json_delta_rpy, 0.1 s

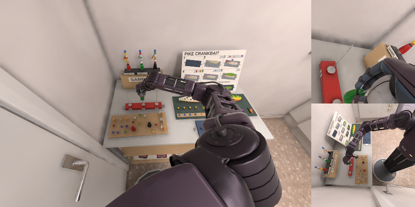R 534 -226 131, 0 1 -100, 98 19 0, 10, tips 13 27 105, 20 50 105, 5 50 105, -8 35 51, -18 33 47. Base. Head -34 54. Camera 111 -44 669, 49 -33 -81, -56 -83 0

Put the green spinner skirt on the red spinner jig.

{"arm": {"position": {"x": 0.0, "y": 0.2, "z": 3.6}, "grip": 0.18, "thumb": {"thumb_x": 0.0, "thumb_y": -2.3, "thumb_z": 0.2}, "index": {"index_x": 0.0, "index_y": 3.0, "index_z": 0.1}, "middle": {"middle_x": 0.0, "middle_y": 2.2, "middle_z": 0.1}}}
